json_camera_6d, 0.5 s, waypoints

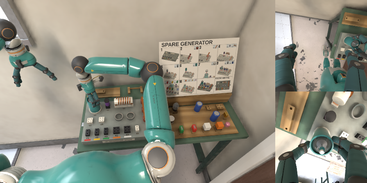R -237 43 867, 1 67 75, 58 61 -55, 54, tips 0 -36 145, 12 36 146, -12 35 146. L -447 -51 730, 1 66 75, 98 -14 11, 126, tips 0 75 145, 12 -74 147, -12 -74 147. Base. Camera 1621, -1 -66 -75
{"right": {"position": [-0.237, 0.043, 0.867], "rotation": [0.816, -0.435, 0.380, 0.578, 0.607, -0.546], "gripper": 0.054, "thumb": [0.000, -0.036, 0.145], "index": [0.012, 0.036, 0.146], "middle": [-0.012, 0.035, 0.146]}, "left": {"position": [-0.447, -0.051, 0.730], "rotation": [-0.181, -0.737, 0.651, 0.983, -0.142, 0.113], "gripper": 0.126, "thumb": [0.000, 0.075, 0.145], "index": [0.012, -0.074, 0.147], "middle": [-0.012, -0.074, 0.147]}, "base": [0.000, 0.000, 0.000]}

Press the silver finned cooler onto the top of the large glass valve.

{"right": {"position": [-0.215, 0.014, 0.830], "rotation": [0.799, -0.453, 0.397, 0.602, 0.593, -0.535], "gripper": 0.062, "thumb": [0.000, -0.040, 0.145], "index": [0.012, 0.040, 0.146], "middle": [-0.012, 0.039, 0.146]}, "left": {"position": [-0.447, -0.051, 0.730], "rotation": [-0.181, -0.737, 0.651, 0.983, -0.142, 0.113], "gripper": 0.126, "thumb": [0.000, 0.075, 0.145], "index": [0.012, -0.074, 0.147], "middle": [-0.012, -0.074, 0.147]}, "base": [0.000, 0.000, 0.000]}
